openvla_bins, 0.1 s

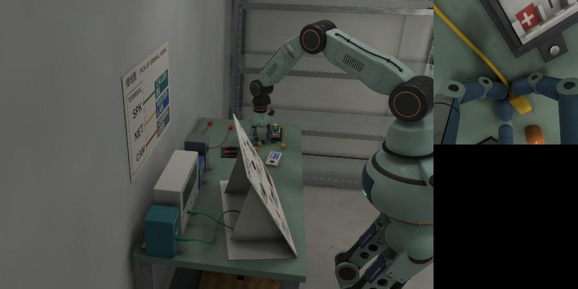R 179 -7 1826, -2 90 44, 31 43 -85, 10, tips 0 -7 133, 14 8 133, -14 8 133. Base. Camera 797, 1 -90 -44

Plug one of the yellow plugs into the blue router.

128 128 128 128 128 128 0 128 130 126 125 126 126 130 126 125 128 128 128
